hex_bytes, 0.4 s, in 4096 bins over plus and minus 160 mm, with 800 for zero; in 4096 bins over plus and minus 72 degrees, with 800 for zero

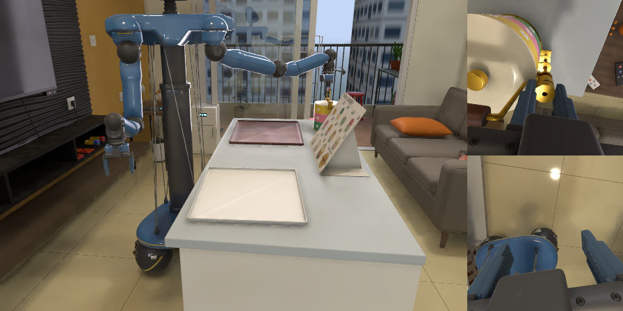R -505 575 1414, 1 100 -5, -98 0 -18, 94. L 544 356 2047, 0 100 -1, 13 1 99, 25. Base. Camera 1361, 0 34 94, 100 1 0

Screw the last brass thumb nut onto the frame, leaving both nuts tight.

8008008008008008000008037FA800800804CC1FFC800800800
